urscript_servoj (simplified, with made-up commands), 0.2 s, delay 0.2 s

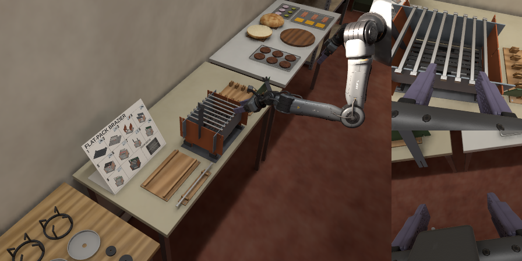R joints -19 5 -16 132 -7 -89 4, 361 -129 289, 37 13 -92, 34 -94 0, 94. L joints -28 16 34 109 -28 -31 -149, 393 538 245, 75 23 -62, 28 -96 -3, 62. Torso joints 717. Base. Camera -498 1592 1389, 55 -47 -69, -65 -76 0
right: servoj([-0.3368, 0.0865, -0.2879, 2.3078, -0.1280, -1.5576, 0.0761])
right: rq_move(0)
left: servoj([-0.4969, 0.2705, 0.6021, 1.9087, -0.4818, -0.5486, -2.6003])
left: rq_move(86)
set_torso([0.717])
set_base([0.000, 0.000, 0.0000])

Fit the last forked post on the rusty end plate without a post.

right: servoj([-0.3371, 0.0852, -0.2876, 2.3089, -0.1280, -1.5587, 0.0752])
left: servoj([-0.5602, 0.1956, 0.3310, 2.0152, -0.1751, -0.6582, -2.7515])
